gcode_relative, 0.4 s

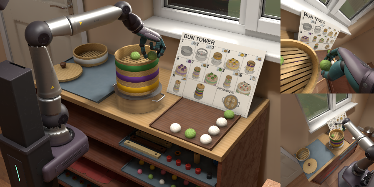R 470 -204 284, -5 -7 -100, 71 -71 1, 37, tips 15 19 124, 24 71 126, 6 71 125, -10 41 59, -22 41 54. Base. Camera -808 -1115 1045, 68 52 -52, 59 -81 -5

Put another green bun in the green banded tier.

G91 G1 X-6.7 Y51.7 Z-8.5 A0.0 B0.0 C0.0 S21.1
M100 (thumb) 0.6 1.0 -0.2
M100 (index) 0.4 -1.0 0.1
M100 (little) -0.4 0.8 -1.2
